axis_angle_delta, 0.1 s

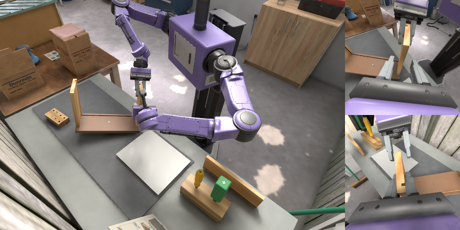R 404 74 969, 37 73 -57, 93 -32 18, 19. L 432 153 967, -19 -84 -51, -93 32 -19, 45. Base. Camera 644 773 1624, -35 -58 -74, -88 48 4

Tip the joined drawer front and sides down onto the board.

right position: -0.1 0.0 0.1; rotation: -0.32 -0.95 -0.05 0.5; gripper: 0.0
left position: -0.4 -1.4 -0.8; rotation: -0.72 0.12 0.68 0.7
base: 0.0 0.0 0.0
